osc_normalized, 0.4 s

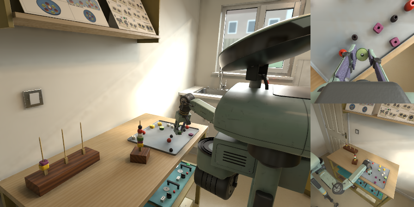R 585 -509 76, 27 -21 -94, -61 -79 0, 31. Base. Camera 128 550 574, 50 -82 -27, -85 -52 1

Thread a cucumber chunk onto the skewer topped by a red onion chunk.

[0.228, 0.413, 0.301, -0.003, -0.005, 0.112, 0.53, 0.000, 0.000, 0.000]
